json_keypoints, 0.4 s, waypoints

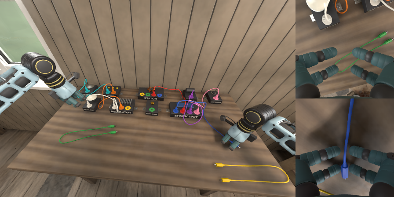R 431 -370 -9, 3 2 -100, 69 -72 1, 12, tips 19 -14 108, 19 14 108, -19 15 107, -19 -15 107. L 484 377 147, 17 -6 -98, -35 -94 0, 22, tips 19 19 109, 19 -19 109, -19 -19 109, -19 19 109. Base. Camera 135 8 528, 73 6 -68, 8 -100 0
{"right": {"points": [427.8, -371.8, 111.4, 420.1, -358.2, -8.7, 442.5, -381.5, -8.4], "thumb": [18.6, -14.1, 108.3], "index": [18.6, 14.5, 108.5], "middle": [-18.6, 15.1, 107.4], "ring": [-18.6, -14.9, 107.2]}, "left": {"points": [464.1, 384.5, 264.9, 476.7, 357.2, 146.8, 491.5, 397.0, 146.8], "thumb": [18.6, 19.2, 109.0], "index": [18.6, -19.4, 109.0], "middle": [-18.6, -19.1, 109.2], "ring": [-18.6, 18.9, 109.3]}, "base": [0.0, 0.0, 0.000]}

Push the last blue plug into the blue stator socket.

{"right": {"points": [427.3, -372.4, 107.5, 424.1, -362.3, -12.5, 438.0, -376.7, -12.4], "thumb": [18.6, -6.4, 109.0], "index": [18.6, 6.9, 109.0], "middle": [-18.6, 15.4, 109.0], "ring": [-18.6, -15.1, 108.8]}, "left": {"points": [464.4, 384.3, 265.0, 476.7, 357.0, 146.9, 491.9, 397.1, 146.9], "thumb": [18.6, 20.5, 109.0], "index": [18.6, -20.3, 109.2], "middle": [-18.6, -20.3, 109.2], "ring": [-18.6, 18.8, 109.4]}, "base": [0.0, -0.9, 0.000]}
